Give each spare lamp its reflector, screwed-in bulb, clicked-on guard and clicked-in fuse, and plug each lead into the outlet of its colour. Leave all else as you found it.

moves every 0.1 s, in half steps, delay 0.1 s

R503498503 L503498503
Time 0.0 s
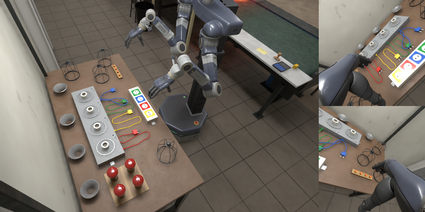C552 R468713557500600500404500473096t515488623i521606624m504606625r487607622l472604602e547713557 L513710442500600500596500527096t515512623i521394624m504394625r487393622l472396602e593713455

R500498503
R497496503499500501500
R493492504498498504500 L500498503
R487486507497498506500e484502504
R483480508497498508500e477504508
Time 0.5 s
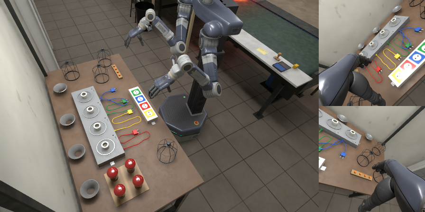C552 R467712557499600500404499473096t515488623i521606624m504606625r487607622l472604602e546713556 L513710442500600500596500527096t515512623i521394624m504394625r487393622l472396602e593713455

R477476511497496511500e473504509
R473472512495496513500e469504510
R470466515495494515500e464504515
R468462516495494518500e461504517
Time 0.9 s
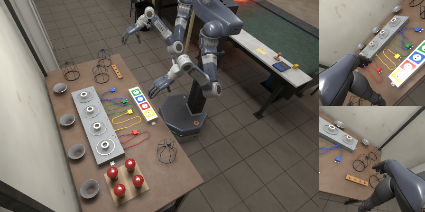C552 R461707558491600497405491471096t515488623i521606624m504606625r487607622l472604602e540714558 L513710442500600500596500527096t515512623i521394624m504394625r487393622l472396602e593713455

R466458519497494520500e457506521
R463454522498492521500e451506524
R463450524498490524500e448506530
R465448527499488525500e448506535
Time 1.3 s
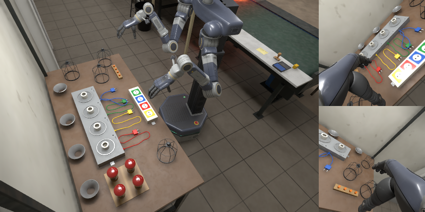C552 R453697562477597494409476466096t515488623i521606624m504606625r487607622l472604602e531715563 L513710442500600500596500527096t515512623i521394624m504394625r487393622l472396602e593713455

R465446530502488526500e446506542
R468446533503488527500e446506548
R472448532506488527500e448508552
R476450533509486527500e449508559
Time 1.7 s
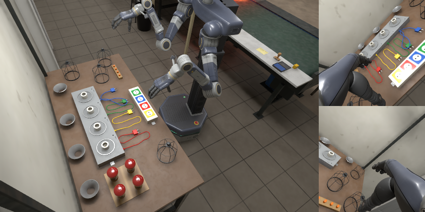C552 R444685568459591493419460457096t515488623i521606624m504606625r487607622l472604602e519716572 L513710442500600500596500527096t515512623i521394624m504394625r487393622l472396602e593713455

R479452533512484527500e453508567
R485458534513482526500e456508572
R489466535515482524500e460508577
R493474534518482522500e467508581
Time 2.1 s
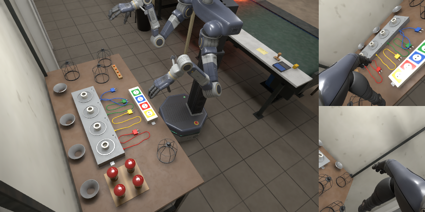C552 R439675574442581495434450444096t515488623i521606624m504606625r487607622l472604602e508717586 L513710442500600500596500527096t515512623i521394624m504394625r487393622l472396602e593713455

R496480531519482520500e474506586
R499490531519482518500e481506590
R497498541515488510500e488506592
R490504553507498504500e493502592
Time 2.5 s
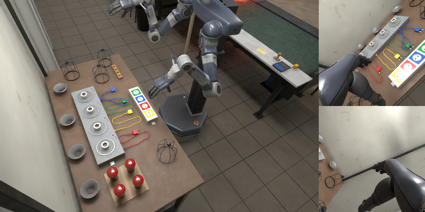C552 R437670581431572498451450428096t515488623i521606624m504606625r487607622l472604602e502718605 L513710442500600500596500527096t515512623i521394624m504394625r487393622l472396602e593713455

R487510562501504499500e502502592
R488518563502504496500e509502591
R494522563500506494500e516502590
R497528564499506493500e524502587
